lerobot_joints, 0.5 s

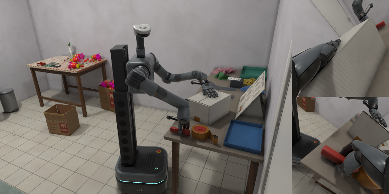R joints 24 108 -56 122 139 -43 -80, 346 -343 17, -10 3 -99, 26 97 0, 18, tips 17 26 123, 25 61 125, 6 61 124, -14 61 121. L joints 26 34 -28 109 77 -56 -33, 549 -2 100, 12 -42 -90, -25 86 -44, 28, tips 58 -103 74, 33 -143 96, 6 -153 101, -22 -144 97. Torso joints 582. Base. Camera 325 -1571 820, -15 90 -40, 99 14 -5
{"right_j1.pos": 24.4, "right_j2.pos": 108.3, "right_j3.pos": -55.7, "right_j4.pos": 122.0, "right_j5.pos": 139.0, "right_j6.pos": -43.2, "right_j7.pos": -80.1, "right_grip.pos": 19, "right_thumb_x.pos": 16.7, "right_thumb_y.pos": 26.1, "right_thumb_z.pos": 123.2, "right_index_x.pos": 24.8, "right_index_y.pos": 60.9, "right_index_z.pos": 124.5, "right_middle_x.pos": 5.6, "right_middle_y.pos": 60.9, "right_middle_z.pos": 124.0, "right_ring_x.pos": -13.8, "right_ring_y.pos": 60.6, "right_ring_z.pos": 121.0, "left_j1.pos": 25.9, "left_j2.pos": 33.6, "left_j3.pos": -28.3, "left_j4.pos": 109.4, "left_j5.pos": 76.6, "left_j6.pos": -55.7, "left_j7.pos": -33.1, "left_grip.pos": 30, "left_thumb_x.pos": 58.4, "left_thumb_y.pos": -103.1, "left_thumb_z.pos": 74.1, "left_index_x.pos": 33.3, "left_index_y.pos": -142.8, "left_index_z.pos": 96.3, "left_middle_x.pos": 5.6, "left_middle_y.pos": -153.2, "left_middle_z.pos": 101.2, "left_ring_x.pos": -21.9, "left_ring_y.pos": -144.2, "left_ring_z.pos": 96.8, "t1.pos": 581.9, "forward.pos": 0.0, "left.pos": 0.0, "turn_left.pos": 0.0}

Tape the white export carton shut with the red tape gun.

{"right_j1.pos": 24.4, "right_j2.pos": 107.8, "right_j3.pos": -55.7, "right_j4.pos": 121.6, "right_j5.pos": 138.5, "right_j6.pos": -43.4, "right_j7.pos": -79.6, "right_grip.pos": 1, "right_thumb_x.pos": 18.8, "right_thumb_y.pos": 51.8, "right_thumb_z.pos": 116.1, "right_index_x.pos": 23.1, "right_index_y.pos": 43.1, "right_index_z.pos": 118.7, "right_middle_x.pos": 5.6, "right_middle_y.pos": 52.5, "right_middle_z.pos": 120.7, "right_ring_x.pos": -13.8, "right_ring_y.pos": 55.5, "right_ring_z.pos": 119.0, "left_j1.pos": 26.5, "left_j2.pos": 33.6, "left_j3.pos": -29.4, "left_j4.pos": 108.4, "left_j5.pos": 75.5, "left_j6.pos": -56.5, "left_j7.pos": -32.4, "left_grip.pos": 26, "left_thumb_x.pos": 59.4, "left_thumb_y.pos": -103.1, "left_thumb_z.pos": 74.1, "left_index_x.pos": 33.3, "left_index_y.pos": -139.8, "left_index_z.pos": 99.7, "left_middle_x.pos": 5.6, "left_middle_y.pos": -149.0, "left_middle_z.pos": 105.9, "left_ring_x.pos": -20.9, "left_ring_y.pos": -141.1, "left_ring_z.pos": 100.7, "t1.pos": 581.4, "forward.pos": 0.0, "left.pos": 0.0, "turn_left.pos": 0.0}
